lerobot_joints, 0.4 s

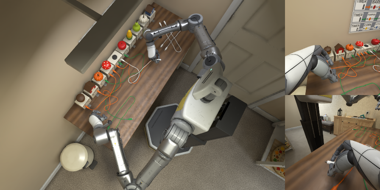R joints 49 59 -63 99 119 -88 -58, 438 -280 46, -50 -20 -84, -37 93 0, 0, tips 18 38 122, 20 59 123, 7 48 67, -11 46 60. L joints 0 69 -1 132 69 -55 53, 520 337 202, 0 -54 -84, -100 0 0, 5, tips 17 -36 122, 18 -66 124, 7 -47 80, -11 -44 72. Torso joints 767. Base. Camera 220 455 1513, 11 -27 -96, -84 -54 6
{"right_j1.pos": 49.3, "right_j2.pos": 59.4, "right_j3.pos": -63.5, "right_j4.pos": 98.8, "right_j5.pos": 119.0, "right_j6.pos": -88.5, "right_j7.pos": -57.9, "right_grip.pos": 0, "right_thumb_x.pos": 17.6, "right_thumb_y.pos": 37.5, "right_thumb_z.pos": 121.6, "right_index_x.pos": 20.2, "right_index_y.pos": 59.4, "right_index_z.pos": 122.9, "right_middle_x.pos": 6.8, "right_middle_y.pos": 48.4, "right_middle_z.pos": 67.3, "right_ring_x.pos": -10.8, "right_ring_y.pos": 46.1, "right_ring_z.pos": 60.1, "left_j1.pos": -0.4, "left_j2.pos": 68.8, "left_j3.pos": -1.0, "left_j4.pos": 132.2, "left_j5.pos": 68.8, "left_j6.pos": -55.2, "left_j7.pos": 52.6, "left_grip.pos": 5, "left_thumb_x.pos": 17.2, "left_thumb_y.pos": -35.7, "left_thumb_z.pos": 122.0, "left_index_x.pos": 18.2, "left_index_y.pos": -66.4, "left_index_z.pos": 124.0, "left_middle_x.pos": 6.7, "left_middle_y.pos": -46.8, "left_middle_z.pos": 79.7, "left_ring_x.pos": -10.7, "left_ring_y.pos": -43.7, "left_ring_z.pos": 71.5, "t1.pos": 767.3, "forward.pos": 0.0, "left.pos": 0.0, "turn_left.pos": 0.0}

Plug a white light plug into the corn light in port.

{"right_j1.pos": 46.2, "right_j2.pos": 63.7, "right_j3.pos": -59.5, "right_j4.pos": 98.4, "right_j5.pos": 122.2, "right_j6.pos": -79.0, "right_j7.pos": -49.7, "right_grip.pos": 0, "right_thumb_x.pos": 19.6, "right_thumb_y.pos": 53.7, "right_thumb_z.pos": 114.6, "right_index_x.pos": 22.3, "right_index_y.pos": 45.1, "right_index_z.pos": 114.5, "right_middle_x.pos": 6.8, "right_middle_y.pos": 48.2, "right_middle_z.pos": 67.0, "right_ring_x.pos": -10.8, "right_ring_y.pos": 45.7, "right_ring_z.pos": 60.0, "left_j1.pos": -0.4, "left_j2.pos": 68.8, "left_j3.pos": -1.0, "left_j4.pos": 132.2, "left_j5.pos": 68.8, "left_j6.pos": -55.2, "left_j7.pos": 52.6, "left_grip.pos": 4, "left_thumb_x.pos": 17.6, "left_thumb_y.pos": -35.6, "left_thumb_z.pos": 122.0, "left_index_x.pos": 18.5, "left_index_y.pos": -65.7, "left_index_z.pos": 123.9, "left_middle_x.pos": 6.5, "left_middle_y.pos": -47.1, "left_middle_z.pos": 80.1, "left_ring_x.pos": -10.7, "left_ring_y.pos": -43.7, "left_ring_z.pos": 71.2, "t1.pos": 767.3, "forward.pos": 0.0, "left.pos": 0.0, "turn_left.pos": 0.0}
